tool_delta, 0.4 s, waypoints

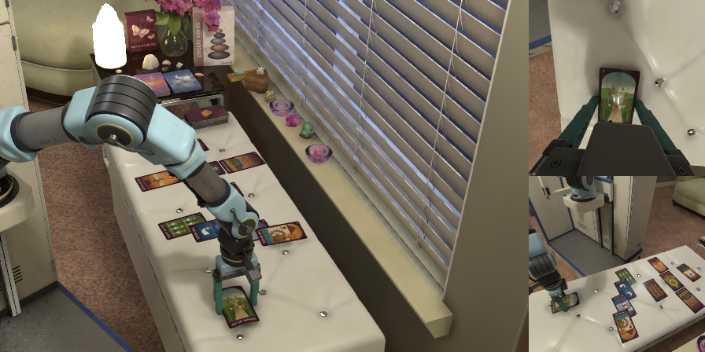R -28 1194 1203, 0 100 0, 93 0 36, 69. Camera 1209, 2 58 82, 100 -3 0

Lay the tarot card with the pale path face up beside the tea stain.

R500500504500500500499
